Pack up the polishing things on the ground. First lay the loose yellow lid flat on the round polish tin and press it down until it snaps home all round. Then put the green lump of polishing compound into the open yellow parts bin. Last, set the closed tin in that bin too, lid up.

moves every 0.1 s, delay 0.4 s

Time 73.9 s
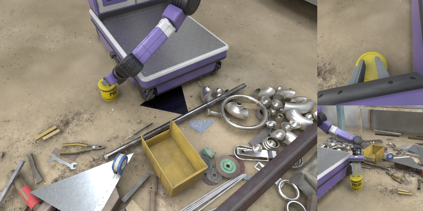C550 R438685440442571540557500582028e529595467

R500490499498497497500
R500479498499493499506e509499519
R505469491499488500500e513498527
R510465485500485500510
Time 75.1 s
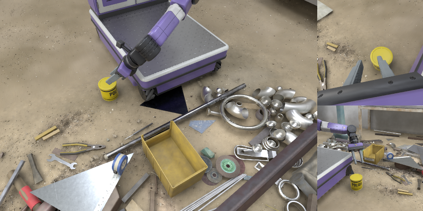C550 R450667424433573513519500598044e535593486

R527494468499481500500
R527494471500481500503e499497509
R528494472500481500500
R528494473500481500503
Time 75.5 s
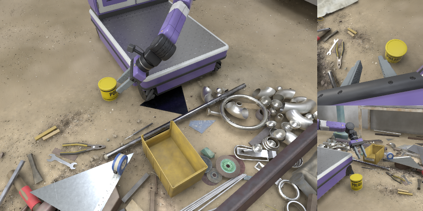C550 R462664409431572494491500600050e534592491

R529494474499481500500
R530494476499481500503
R531494477500481500500
R531494478500481500503
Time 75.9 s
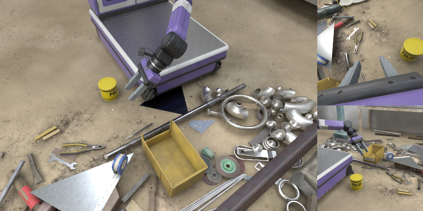C550 R474662396436572475463500593056e533591494

R531494479500481500500
R532493479499481500500e493499504
R533494480499481499500e493499503
R533494481500481499505
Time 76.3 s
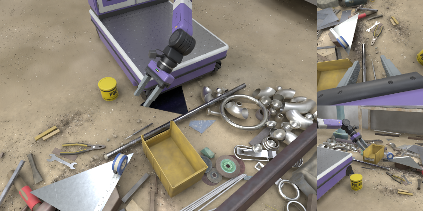C550 R488659386445572457438499578062e529590497

R535493482500481500500
R536494484500481500503
R536495485499481500500
R535496485499481500503
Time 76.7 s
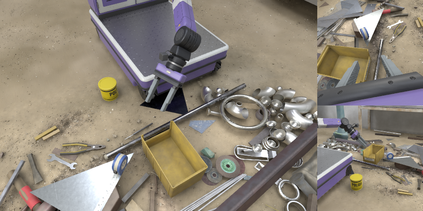C550 R502657377460572443418500558067e526589499

R535497486500481500500
R534500486500481500503
R532503487500482499500
R531506489499481499504e479500485
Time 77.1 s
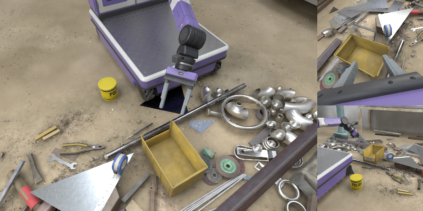C550 R518655370477571434405500532073e520589498

R529510490499481500500e470498481
R527513490500481500500e467497475
R525517491500482499500e468497471
R523521492500482499500e468495468
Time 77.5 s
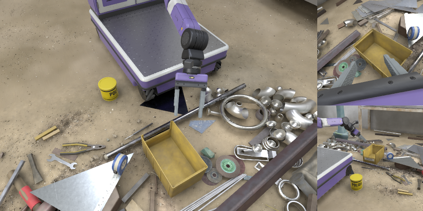C550 R532656364497571430400500504080e515589494

R522527494500481500500e473495465
R520532495500481500500
R515535496500483500500
R511536497499485500500
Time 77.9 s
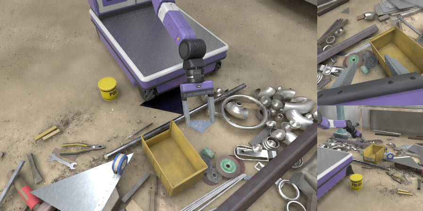C550 R544663360517571432403500477080e502589483

R508533499499488500500
R505526500500492499500
R502517500500495499500
R500507500
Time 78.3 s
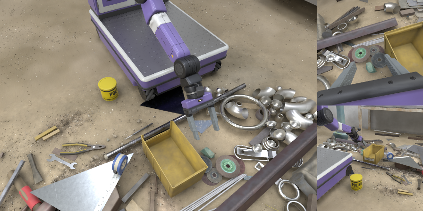C550 R552677358534571438412500452080e492587466

hold
hold
hold
R502506499500499501480e502499490
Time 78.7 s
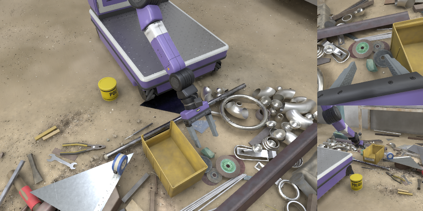C550 R553688357541570442418500442080e490585452

R504514497e507501483
R506523494
R508529492
R507528493500499500500
R506523495
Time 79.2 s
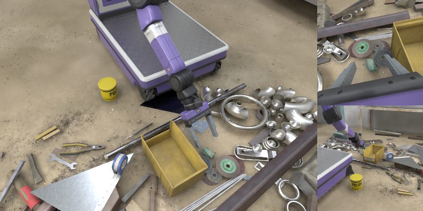C550 R554689357541570442419500442080e490584450

R504516496
R503511498
R501505499
hold
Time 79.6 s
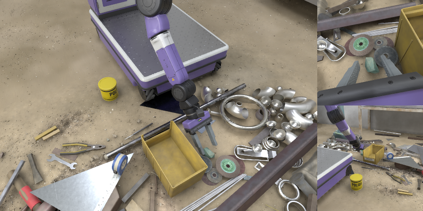C550 R557700354542570443419500441060e501587440

hold
R500499500500500500460
R500499500500500500460
R500499499500500500464
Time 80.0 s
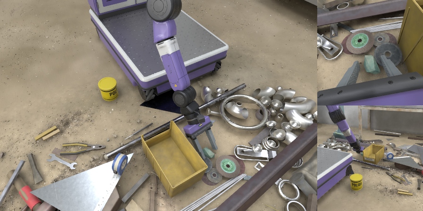C550 R558706353542570443420500441060e508588436

hold
hold
hold
hold
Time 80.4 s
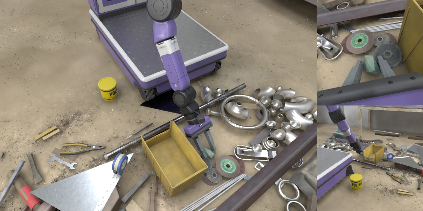C550 R558706353542570443419500441037e508588436

hold
R499492500501502501500
R499482499502503502500
R500468499503505502500e473496520
R498457500503507503500e466492519
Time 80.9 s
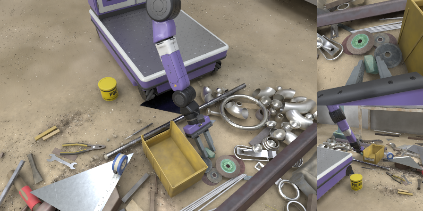C550 R558705353543570443420501440034e507587436

R493451500505510503500e466489515
R488451500506511503500e470488511
R481454501508513503500
R473458502509514504500
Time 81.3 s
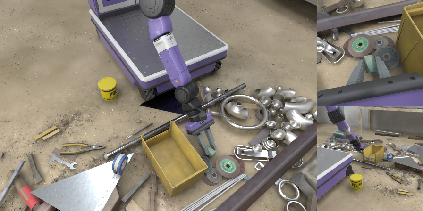C550 R558698353539573443417500444032e500587441

R464464501509514503500
R458470501509514502500e480488503
R454477501509514502500e481488503
R451481501509513502500e482487502
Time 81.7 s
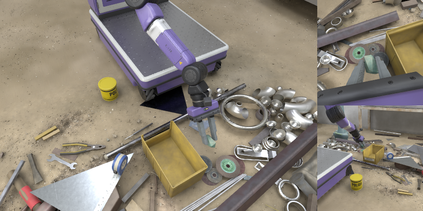C550 R553678353525580445409500459032e487582447

R449486501508512501500
R449493501508512501500
R453504500507510501500
R459513500506509500500
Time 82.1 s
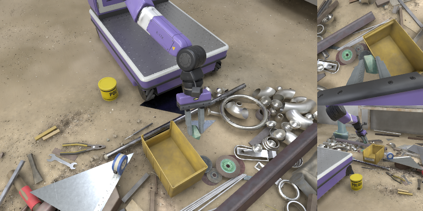C550 R535664354510587452402500480032e477576448

R470515501504506500500
R481512501502504501500
R492506500
R498501500
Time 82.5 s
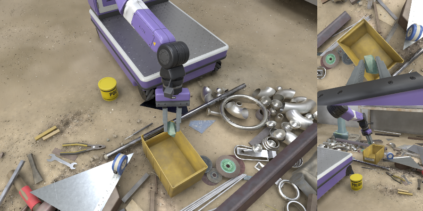C550 R513662354501592462400500497032e470570448

R500499500500500500500
hold
R500500499
R502507496
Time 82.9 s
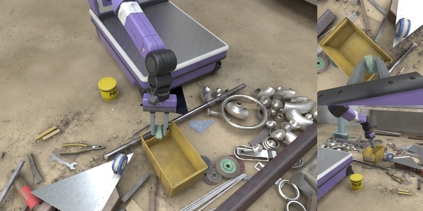C550 R504667354499594466400500504032e470570447

R505516492e512509491
R504531493e519513490
R502544497e523515489
R501550500e526515488
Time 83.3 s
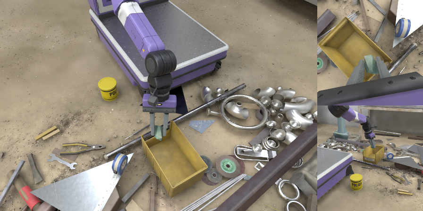C550 R504668353499594466400500504032e470570447

R500549500e527514485
R500540500e524511485
R500530501e519508488
R500520501500500500500e514505491
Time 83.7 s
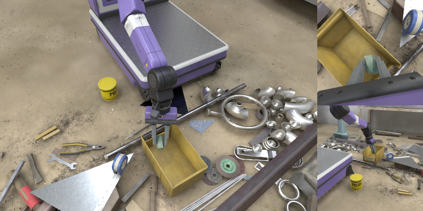C550 R506684351499594466400500504032e477575443

R499512500500500500516e510503493
R500505501
hold
R500499500
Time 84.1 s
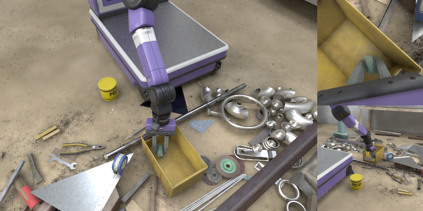C550 R506701351499594466400500504032e488579436

hold
hold
hold
R500490500
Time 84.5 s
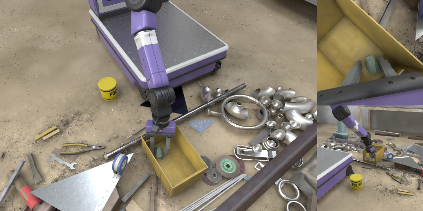C550 R506703351499594466400500504048e490580435

R500478500
R499465499
R500455500
R498449505e472488522
R496451512500501500507e475489526
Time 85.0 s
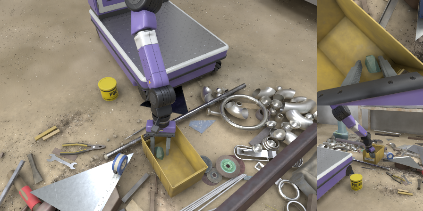C550 R506702351499594466400500504048e489580435

R493463520499507500500
R491478528498514500513
R489488533497517500500
R488494535496518501505
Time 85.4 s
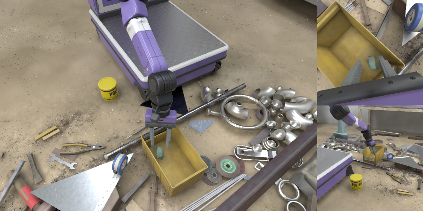C550 R505684352499594466400500504048e478576443

R488496534496519501500
R488497532497519501505
R487497530497518502500e515506533
R487497528497518503505e516506530
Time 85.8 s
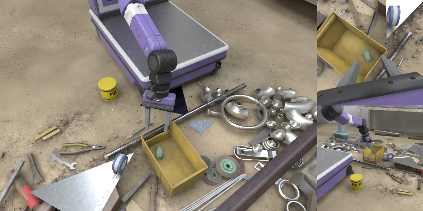C550 R501672363492593463402500521061e474575460

R486497526497518502500e514505526
R485497525498518502504
R483496524498518503500
R483497523498518503504
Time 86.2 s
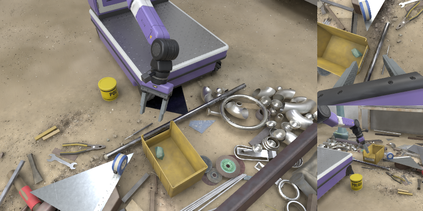C550 R496671377480590462412501547071e479578477

R482497523498518503500
R481497522498518503505
R480497520498518504500
R480497520499518504504
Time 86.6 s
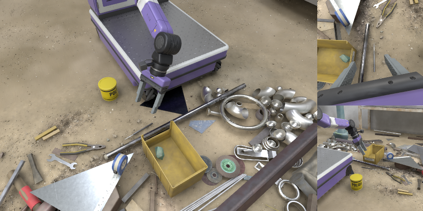C550 R489670388467588465428500569080e485580487

R479497519499518503500
R477497519499518503504
R476496519499518504500
R476497518499518504505
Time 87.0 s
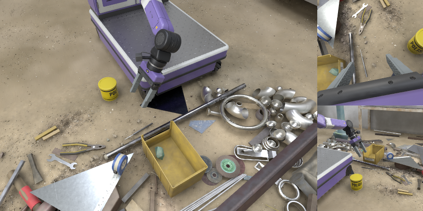C550 R480669398454585473450500586089e490581493

R476498519500518504500
R476498520500518504505
R477499520500518504500
R477501521501518504503
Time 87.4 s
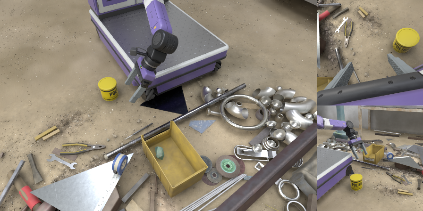C550 R471668406445582485475500597097e495583495

R477502522501518504500
R477503523501518504500
R478505525501518504500
R478508527501518504500
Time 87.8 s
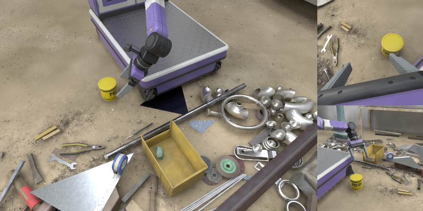C550 R460667415438579501502500600107e500585494

R478510528501517504500
R479511528502516503500
R484510524502512502500
R489507517501508502500
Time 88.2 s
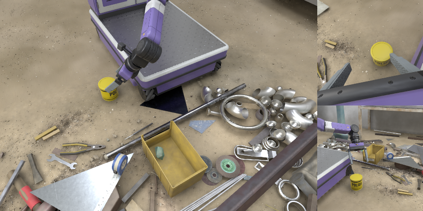C550 R450669425437575520529500596110e505588490

R494503509
hold
hold
hold
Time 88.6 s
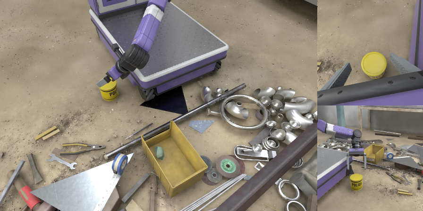C550 R441674436440572536551499586110e508590485

R498509501
R496519502
R495527502
R495531502
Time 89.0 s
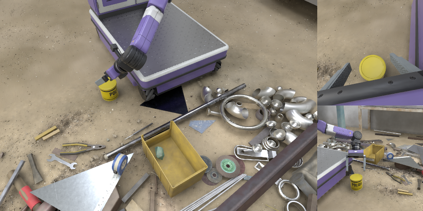C550 R439675439440571538553500585110e509591484

R496526503
R497517502
R498508500
hold
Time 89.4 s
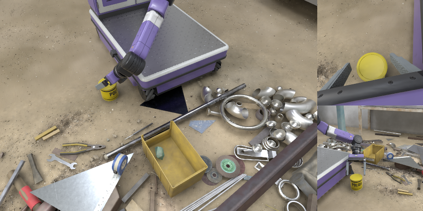C550 R437685440440571538554500584110e510592480

R500499500
R500499501500500500470
R500499500
hold
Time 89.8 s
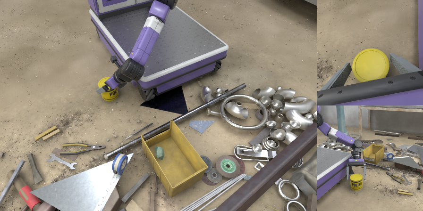C550 R436691440440571538553500585110e511593474

hold
R500499500
hold
hold
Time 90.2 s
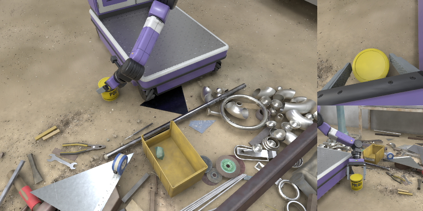C550 R436691440440571538553500585095e511593474

hold
R500489499499499500500
R500479497500497500500
R501467492500494500500
R505460482500491500500
R511462470500490501500
R515469459500489501500
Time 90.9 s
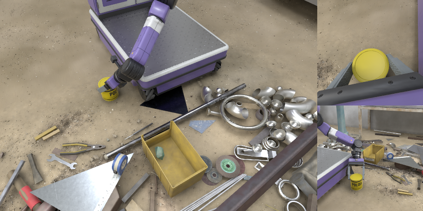C550 R437690440440571537553500585091e511593476

R516476453500488501500
R516481452500488500500
R518483451500487500500
R520483451500487501500
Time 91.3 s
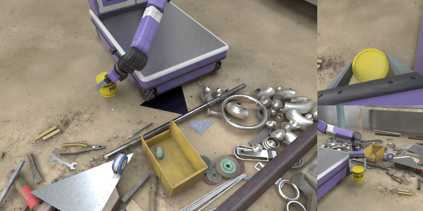C550 R439676432436571530542500591091e508590485

R522483453500487501500
R525482454500486500500
R527482456500485500500
R530482457499485500500
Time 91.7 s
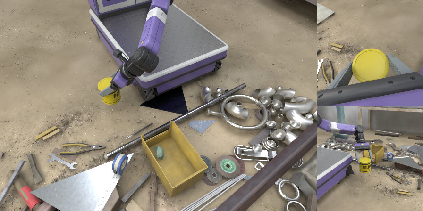C550 R447667412432571518525500597091e509592479

R533482460499486500500
R536482462500486500500
R538483465500486501500
R539483466499486500500
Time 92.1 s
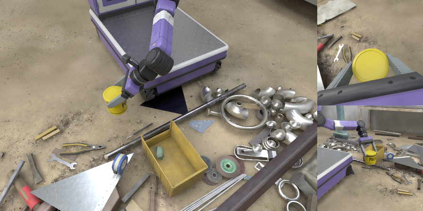C550 R458661392430571503504499600091e512593472

R540485467500486500500
R541487466500487500500
R541491464499487500500
R540494463499488500500
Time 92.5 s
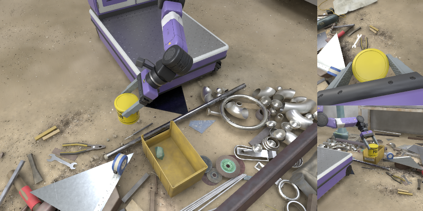C550 R473654375430571488483500598091e516594468

R538499463500488500500
R537503462500489500500
R534507463500490500500
R531509465499492500500
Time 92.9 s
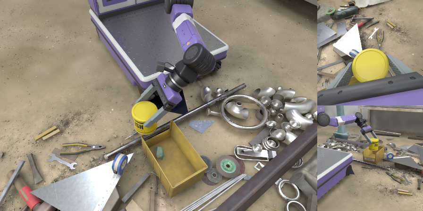C550 R491649360434571474463500593091e524595462

R522508473499494500500
R514506482500496500500
R506502492
hold
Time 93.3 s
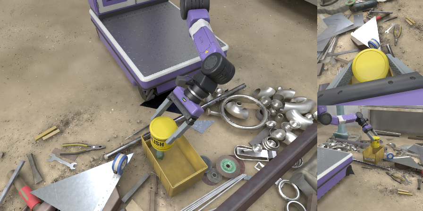C550 R507651344439571464448500586091e539595453

hold
hold
hold
hold
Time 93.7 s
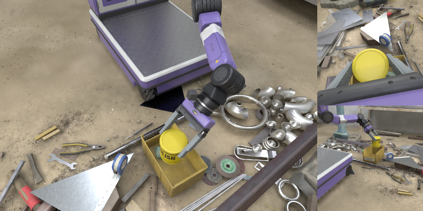C550 R514655335442571460443500582091e547593446

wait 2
R500505500
R500515500
R500526500
R500535500
R500541501
R501543501
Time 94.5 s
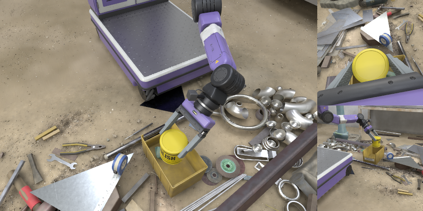C550 R514656335442571460443500582091e547593446

R501540501e509490476
R501534500e506489474
R501524500
R501515500
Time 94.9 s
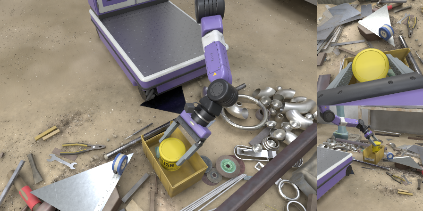C550 R514671335441570460443500582091e549591441

R501509500
R501506500
R501503500
hold
